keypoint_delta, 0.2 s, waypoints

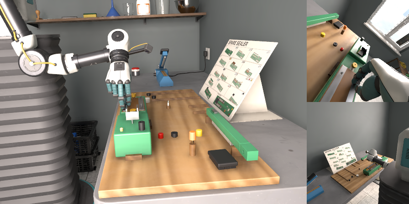R -101 222 799, 0 100 0, 5 0 -100, 3, tips 8 37 122, 23 46 123, 5 63 127, -10 42 56, -22 42 51. Base. Camera 315, -1 27 96, 100 5 0

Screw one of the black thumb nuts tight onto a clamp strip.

R501500498498500506499500497t500496500i500504500m494500498r500499500l501499501 B500500500
